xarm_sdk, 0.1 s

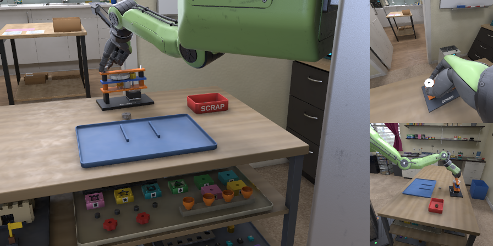R 710 -401 988, 47 25 -85, 30 -95 -11, 13, tips 15 27 124, 16 66 125, 7 45 63, -10 42 56. Base. Camera -135 445 1245, 51 -78 -36, -84 -54 -1
arm.set_servo_cartesian([709.9, -401.3, 988.5, -172.6, -31.4, 13.9])
arm.set_gripper_position(118)
arm.move_thumb(14.8, 26.9, 124.5)
arm.move_index(15.5, 66.0, 125.1)
arm.move_middle(6.5, 44.5, 62.9)
arm.move_ring(-10.1, 42.1, 56.2)
base.move(0.0, 0.0, 0.0)

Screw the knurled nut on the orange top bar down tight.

arm.set_servo_cartesian([712.6, -400.1, 988.6, -173.0, -17.0, 27.6])
arm.set_gripper_position(152)
arm.move_thumb(14.8, 23.9, 124.5)
arm.move_index(15.5, 70.0, 125.1)
arm.move_middle(6.5, 44.5, 62.8)
arm.move_ring(-10.1, 42.1, 56.1)
base.move(-0.1, 0.0, 0.0)
